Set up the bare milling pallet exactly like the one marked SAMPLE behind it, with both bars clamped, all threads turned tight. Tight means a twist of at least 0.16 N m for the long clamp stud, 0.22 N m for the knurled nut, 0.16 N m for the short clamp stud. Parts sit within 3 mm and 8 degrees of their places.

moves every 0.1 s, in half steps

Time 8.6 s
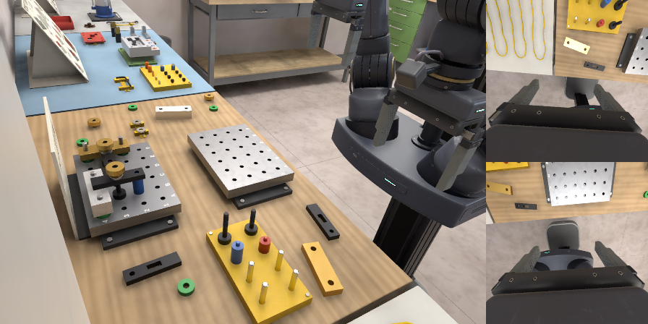C535 R551556446500600500451500587110e582502518 L569568360500600500451500587110e642506387

R501498502 L501498502
B504498500
B513493500
B526486499
B538479499
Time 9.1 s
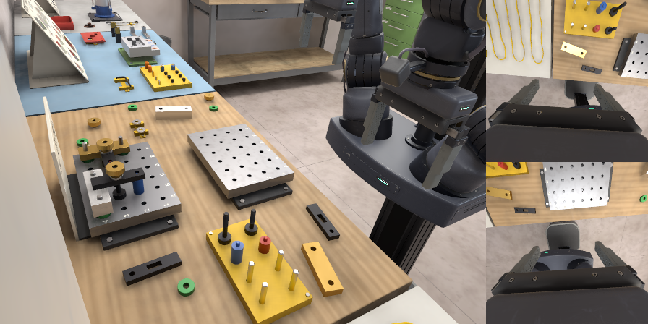C535 R544556446500600500452500587110e576502518 L561568360499600500452499587110e636506387

R493502502 B547474499
B552472499
B555470499
B553471499
B547474499
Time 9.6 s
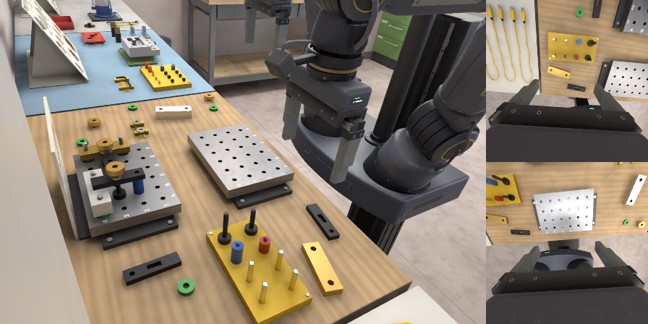C535 R512556446500600500452500588110e546502518 L529568361500600500452500588110e606506387

B541478499
B529485499
B517491499
hold
hold
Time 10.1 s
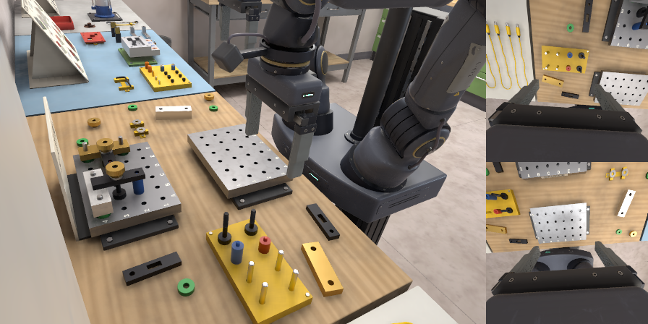C535 R500556447500600500452500588110e531502519 L517568361500600500452500588110e591506387

hold
hold
hold
hold
hold
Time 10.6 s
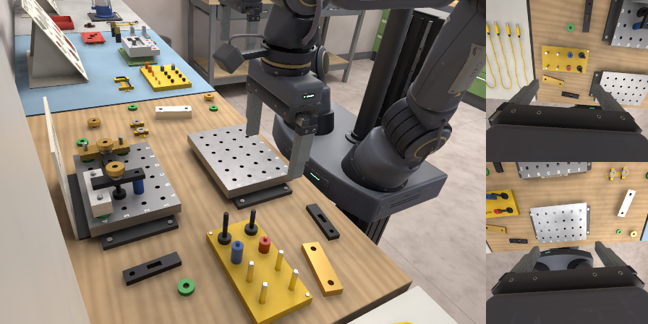C535 R500556447500600500452500588110e531502518 L517568361500600500452500588110e590506387

R497508520500500500460 L502518509500498500460
R492518541500500500460 L498540516500496500460
R486530567500500500460 L498564526500494500460
R482536582 L496578532498492500500
R480542592500500500460 L498590534500490500460
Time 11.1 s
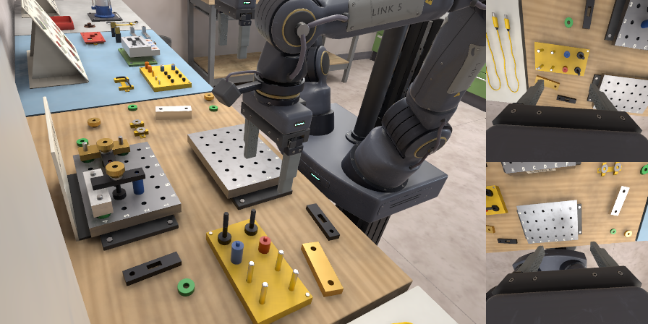C535 R497562458500600500452500588092e535502527 L516580365500600500448500586090e589506387

R479544596500500500460 L495596536500490502460
R481544594500500500473 L495596536500490502462
R481542594 L495594536500492500500
R479544596 L498592534500492500500
R479544596 L499584531500492502500
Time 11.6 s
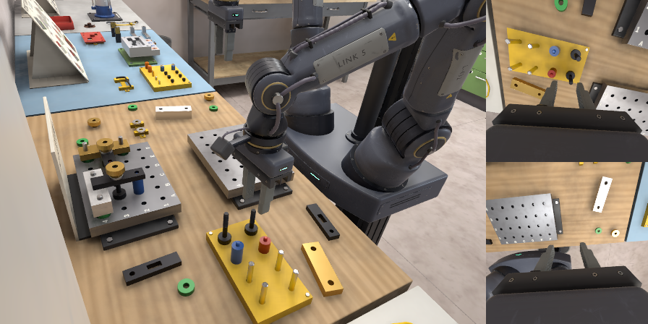C535 R491575485501600500452501588050e544504540 L515608375500600500441500581038e581508386

R481544594 L499566522500494502500
R481544596 L499550512500496500500
R479544594 L501526504
R480542592
R482540588 L502500500
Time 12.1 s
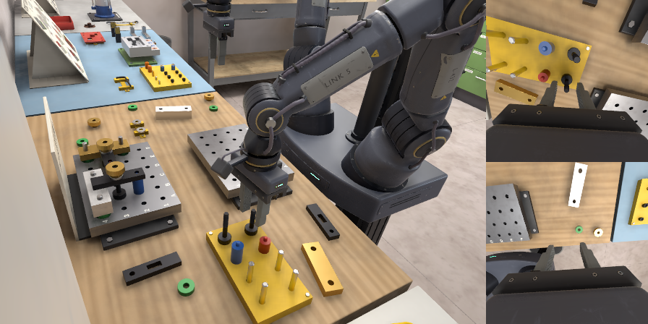C535 R485586508501600500452501588050e551506544 L514617377500600500439500579038e576511385

R485536579
R487526561
R492518541
R497508520
hold
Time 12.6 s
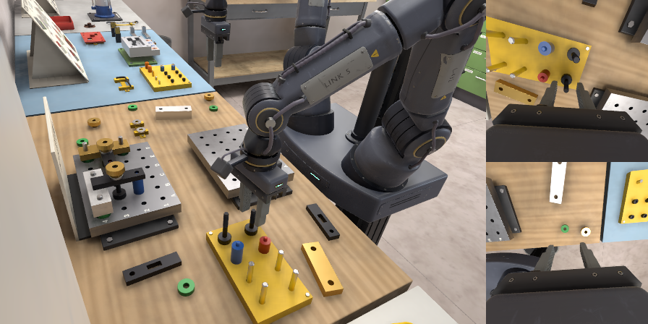C535 R482593522500600500452500588050e552505543 L514617377500600500439500579038e576511385

hold
R502498500
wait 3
L504498501
R504498499
hold
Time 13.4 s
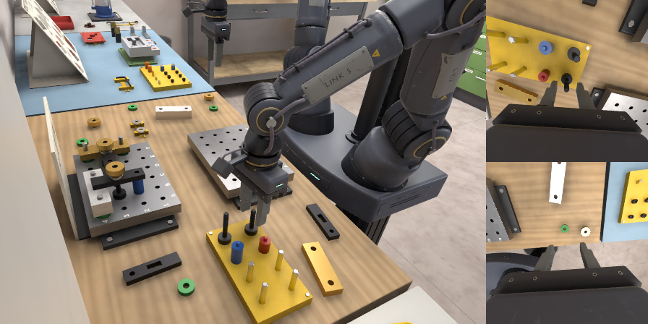C535 R483592522500600500452500588050e552505543 L514617377500600500439500579038e576511385

R502498500
hold
R502498500 L502506499
L504520499
L504530499
L504534501
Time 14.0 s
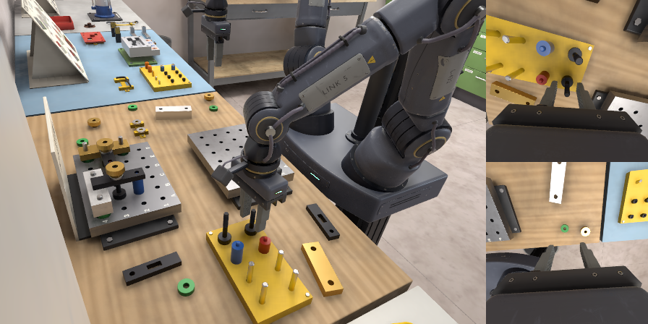C535 R482592522500600500452500588050e552505543 L515622377500600500439500579038e574512384

L504532501
L502528500
L502518500
L502508500
hold
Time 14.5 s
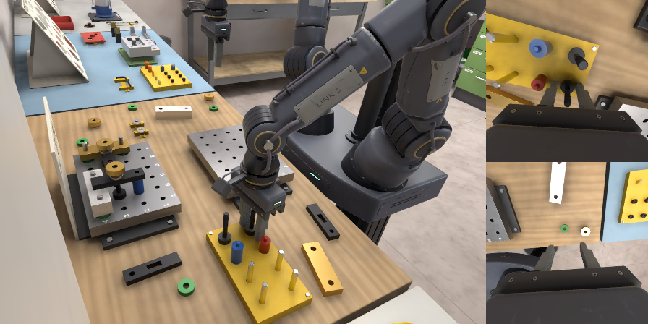C535 R482592522500600500452500588050e552505543 L515627377500600500439500579038e570514383

hold
L502498500500500500462
hold
hold
hold
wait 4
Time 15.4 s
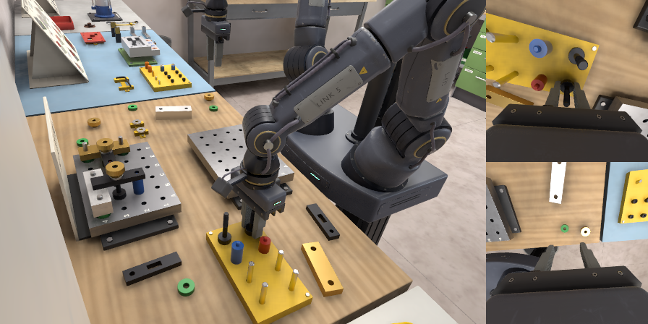C535 R482592522500600500452500588050e552505543 L515627377501600500439501579025e570514383

L500476500
L499454504
L497438522500498502500
L491436543500496500500
L482456572500492500500
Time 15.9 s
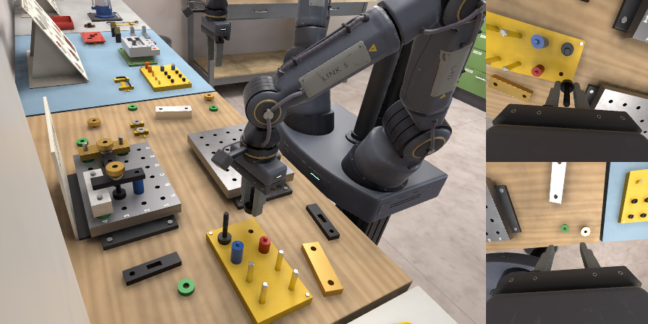C535 R483592522500600500452500588050e552505543 L513614383500600500437500578025e576510387

L475482595500490500500
L471498608500490500500
L471498608502490500500
L472498604502488500500
L472498606500488500500
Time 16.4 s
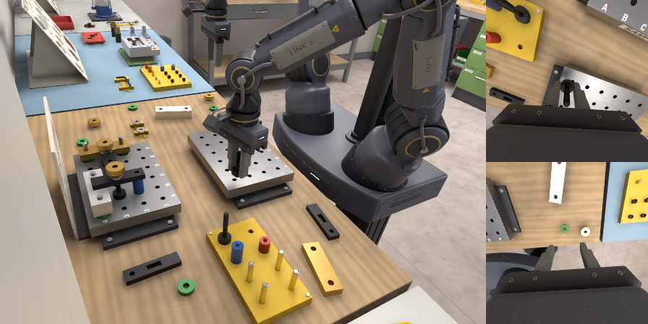C535 R482592522500600500452500588050e552505543 L505614411500600500429500571025e568509397

L472498604500490500500
L472498606502490500500
L472498604501490502500
L472498606500488502500
L473498602500490500500
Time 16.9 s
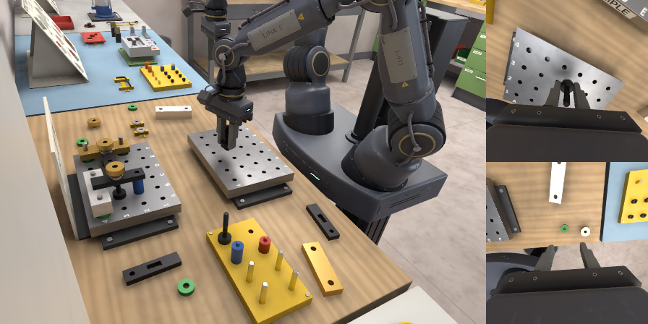C535 R482592522500600500452500588050e552505543 L497614438500600499423501563025e558511411

L475500593502490500500
L483508568
L493516537500496500500
L498514516
hold
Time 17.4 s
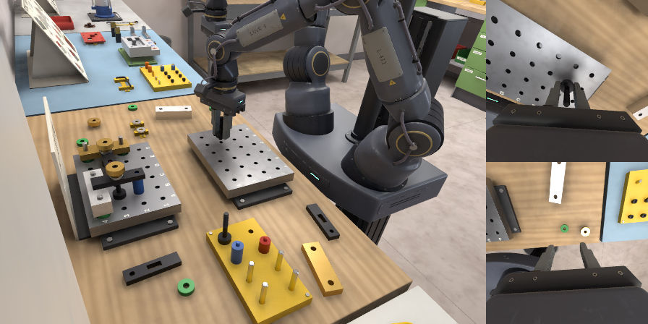C535 R482592522500600500452500588050e552505543 L494616451501600500420501560025e551515421

L502500499501500502500
hold
L502498499
hold
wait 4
L504504499
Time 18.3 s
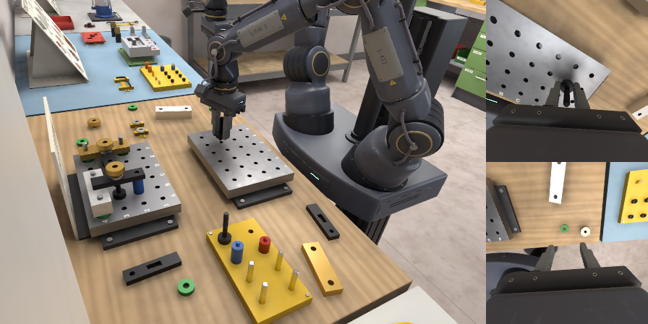C535 R482592522500600500452500588050e552505543 L494617451500600500420500560025e552514421

L504508499
L504510499
L504506499
L504506499
L502506500
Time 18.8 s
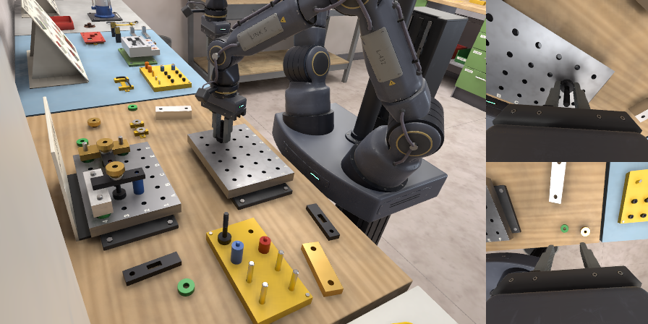C535 R482592522500600500452500588050e552505543 L494619451500600500420500560025e551515421

hold
hold
L502502499500544500500e489508477
L502502499500588500500
L502502499500608500500
